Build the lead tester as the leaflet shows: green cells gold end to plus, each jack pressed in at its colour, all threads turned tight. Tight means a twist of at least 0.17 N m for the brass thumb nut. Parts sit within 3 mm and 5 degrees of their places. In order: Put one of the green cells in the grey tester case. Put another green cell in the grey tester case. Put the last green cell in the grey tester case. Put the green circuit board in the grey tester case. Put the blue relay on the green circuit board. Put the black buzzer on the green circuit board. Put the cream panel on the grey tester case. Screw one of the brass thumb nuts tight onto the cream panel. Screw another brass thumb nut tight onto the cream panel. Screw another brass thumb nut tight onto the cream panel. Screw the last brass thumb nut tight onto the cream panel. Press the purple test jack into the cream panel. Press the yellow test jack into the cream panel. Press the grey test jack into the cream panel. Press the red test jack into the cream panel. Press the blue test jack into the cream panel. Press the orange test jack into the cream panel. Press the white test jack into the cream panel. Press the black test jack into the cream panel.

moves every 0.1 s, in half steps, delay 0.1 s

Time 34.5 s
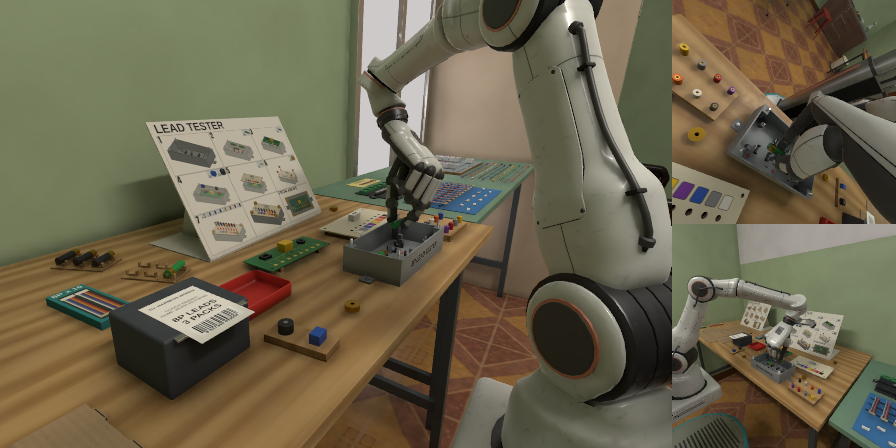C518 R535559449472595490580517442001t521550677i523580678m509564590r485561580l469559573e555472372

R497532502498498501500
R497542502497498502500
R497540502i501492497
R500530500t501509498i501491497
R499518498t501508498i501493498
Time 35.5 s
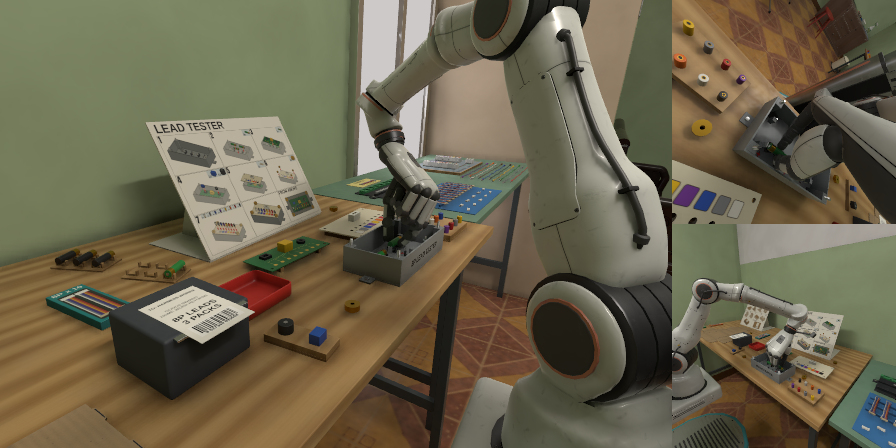C518 R534571449471595488580517443003t520548677i523581678m509564590r485561580l468560573e554475376

Rt501497500i500503500
Rt500499500i499504500m500499502r500499502l500499502
R501498497m500500503r500498506l501497504
Rt500501500m500496506l501499503
Rm500498506r500499506l502497504
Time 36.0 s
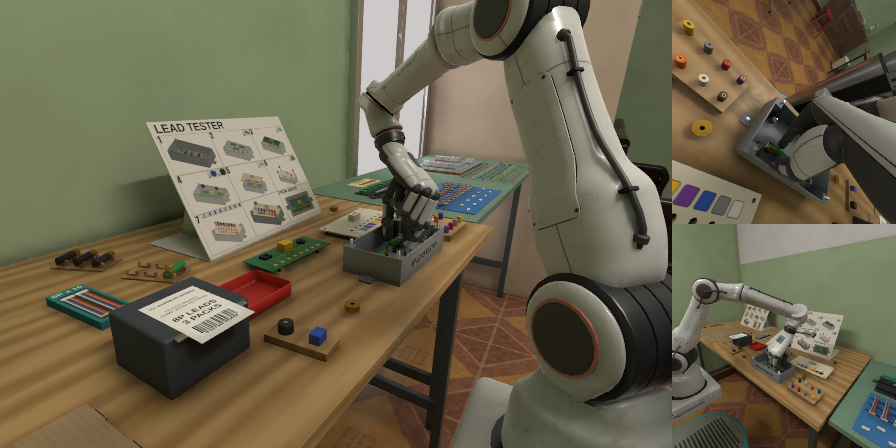C518 R535570449471595488580517443006t520547677i522586678m509563594r485559585l469557576e554474376

Rm500500504r500499507l501498504
R502496499t501500500i500499500m500500503r500499507l501498504
R502494499m499500503r501499504l501499503
R500492500t501503500i501497500m499500508r500500503l501500504
R499488498505500497500t500505500i501495500
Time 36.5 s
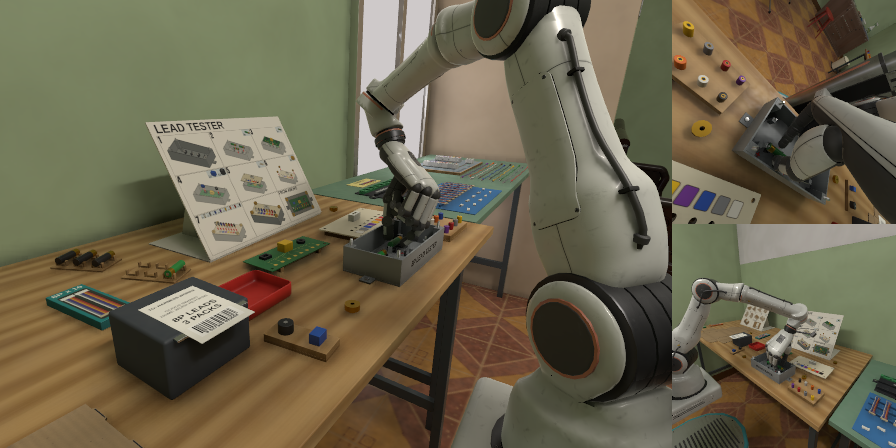C518 R535570449471595488580517443004t521548677i523585678m508561601r486557593l470555582e554474376

R498484497510500494500t500505500i501495500
R497486495513500491500t500505500i501495500
R497490495513500491500t500505500i500495500m501500500
R497494495513500491500t500505500i500495500
R498498497513500491500t500505500i500495500
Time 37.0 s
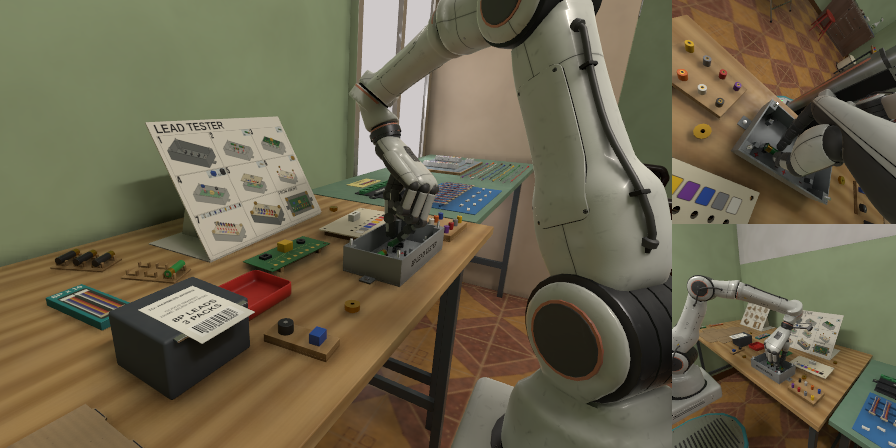C518 R534567449479598499582518445000t522556677i523578679m509562605r486557594l470555584e554471369

R497500495513500491500t500501499i500498499
R499500494512500493500t500506498i501493498m500500498r500500498l500500499
R500498496507500496500t501512496i502487496m500499495r500500496l501501496
Rr500500496
R500500500t500504499i500496499m500500495r500500496l502501496
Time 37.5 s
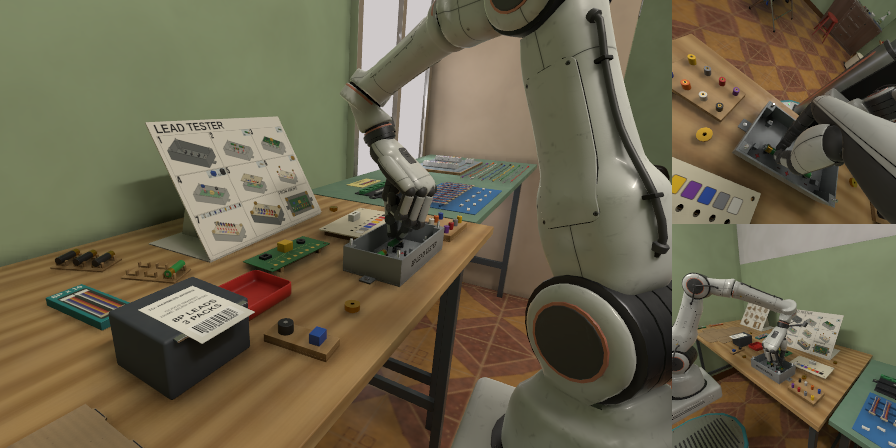C518 R534567449484598508583518446000t522558676i524574678m509561601r486557591l470556581e553470366

R500500500500500500500m500500495r500500496l501501497
R501500497t500503499i500497499r500500496l500501497
R501506497i501497499m500501497r500501497
R501512497m500501499
R501514497m500501500
